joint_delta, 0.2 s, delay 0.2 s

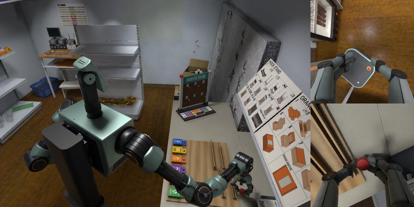R joints 16 46 70 36 -88 67, 475 -598 843, 4 -15 -99, 16 -97 15, 20, tips 0 -19 145, 12 19 146, -12 17 146. L joints -55 10 133 0 -99 -142, 53 292 771, -34 14 -93, 82 52 -22, 39, tips 0 29 146, 12 -28 146, -12 -28 147. Torso joints 741. Base. Camera -331 -655 1878, 65 53 -55, 62 -79 -3

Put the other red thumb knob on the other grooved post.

R497512551459454165485t500513495i500488496m500492497 L500501500501500500501t500500500i500500500m500500500 B500500500
